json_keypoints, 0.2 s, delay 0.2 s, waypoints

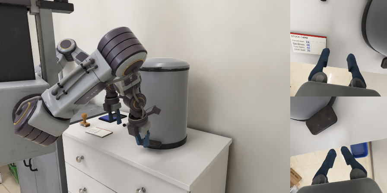R 367 -162 89, 25 12 -96, 34 -94 -3, 13. L 387 120 91, 12 4 -99, 25 -97 -1, 45. Base. Camera -5 -752 420, 53 82 -22, 84 -55 -1
{"right": {"points": [337.1, -176.7, 204.6, 361.2, -146.5, 89.8, 372.4, -177.5, 88.7]}, "left": {"points": [372.0, 115.0, 210.0, 394.6, 88.4, 90.7, 378.5, 151.3, 91.3]}, "base": [0.0, 0.0, 0.000]}

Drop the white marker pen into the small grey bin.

{"right": {"points": [383.6, -135.3, 193.8, 424.6, -97.0, 87.2, 435.6, -113.7, 87.3]}, "left": {"points": [444.1, 196.4, 207.7, 482.7, 179.9, 90.6, 455.1, 238.8, 91.3]}, "base": [-0.1, 0.1, 0.000]}
